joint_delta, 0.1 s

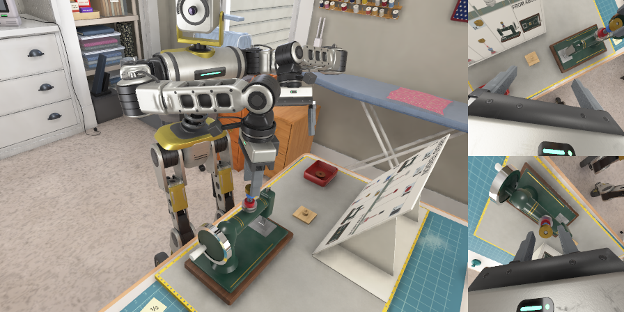R joints 100 21 -85 58 -86 102 149, 565 -151 1108, 0 0 -100, -93 36 0, 46. L joints 101 33 -79 112 -100 86 57, 462 57 1133, 45 -18 -88, -37 -93 0, 110. Torso joints 447. Base. Camera 967 -491 1519, -68 49 -55, 55 83 6

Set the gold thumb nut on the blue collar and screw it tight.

R526562509596497507508513 L501498500500500501501500 B500500500
